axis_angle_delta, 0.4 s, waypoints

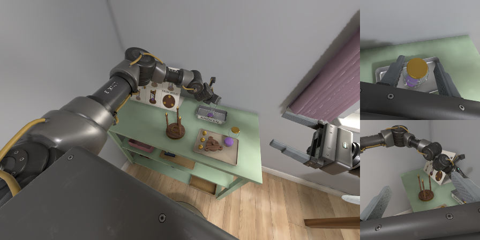R 427 -134 1184, 25 97 -7, 97 -24 8, 110. L 759 98 966, 73 -24 -64, -33 -94 -1, 55. Camera 121 34 1451, 59 29 -75, 44 -90 0

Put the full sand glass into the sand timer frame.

right position: 0.0 0.0 0.0
left position: -4.4 -3.2 3.1; rotation: -0.02 0.03 -1.00 6.6
